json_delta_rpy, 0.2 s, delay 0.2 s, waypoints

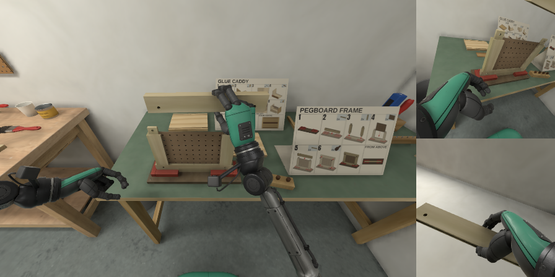R 466 -23 367, 92 39 0, 0 1 100, 43, tips 16 17 124, 23 76 125, 7 76 125, -10 43 55, -22 42 51. L 336 276 139, -10 -74 -66, -99 6 9, 24, tips 15 -27 124, 24 -66 126, 7 -67 125, -10 -40 66, -22 -39 60. Base. Head 0 39. Camera 103 3 557, 75 0 -66, 0 -100 0

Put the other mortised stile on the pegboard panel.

{"right": {"position": {"x": -0.8, "y": -3.0, "z": 1.1}, "rotation": {"roll": -0.3, "pitch": 0.3, "yaw": 0.4}, "grip": 0.30, "thumb": {"thumb_x": 4.3, "thumb_y": 42.2, "thumb_z": -15.8}, "index": {"index_x": -1.5, "index_y": -22.2, "index_z": -6.1}, "middle": {"middle_x": -0.7, "middle_y": -20.1, "middle_z": -7.0}, "ring": {"ring_x": -0.3, "ring_y": -0.5, "ring_z": 0.3}, "little": {"little_x": 0.4, "little_y": 0.0, "little_z": -0.1}}, "left": {"position": {"x": -0.1, "y": -2.5, "z": 1.3}, "rotation": {"roll": 0.0, "pitch": 0.2, "yaw": 0.0}, "thumb": {"thumb_x": 0.1, "thumb_y": 0.0, "thumb_z": 0.0}, "index": {"index_x": 0.0, "index_y": 0.1, "index_z": 0.1}, "ring": {"ring_x": 0.0, "ring_y": 0.0, "ring_z": 0.1}, "little": {"little_x": 0.2, "little_y": -0.1, "little_z": 0.0}}, "base": {"forward": -3.4, "left": 52.6, "turn_left": 0.1}, "head": {"pan": 0.1, "tilt": 0.0}}
